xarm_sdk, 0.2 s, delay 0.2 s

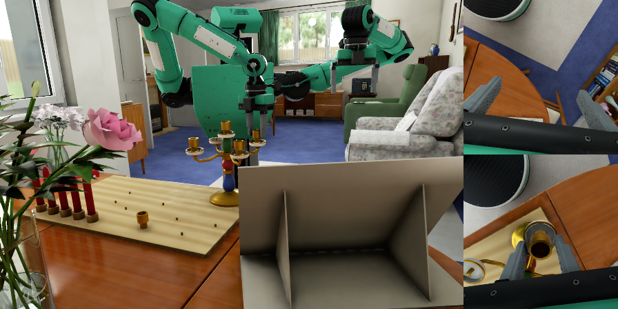R 402 102 223, 0 0 -100, 60 80 1, 40. L 352 406 344, 0 0 -100, 0 100 0, 110. Base. Camera 1427 133 427, -96 -11 -26, -10 99 -5
right.set_servo_cartesian([401.9, 101.6, 222.6, 179.6, 0.1, 142.9])
right.set_gripper_position(312)
left.set_servo_cartesian([352.0, 406.4, 344.0, -179.9, -0.1, -180.0])
left.set_gripper_position(850)
base.move(0.0, 0.0, 0.0)

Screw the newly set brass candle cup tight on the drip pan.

right.set_servo_cartesian([402.2, 101.7, 221.9, 179.8, 0.4, 197.7])
left.set_servo_cartesian([352.0, 406.6, 343.7, -179.9, -0.1, -180.0])
base.move(0.1, -0.2, 0.0)
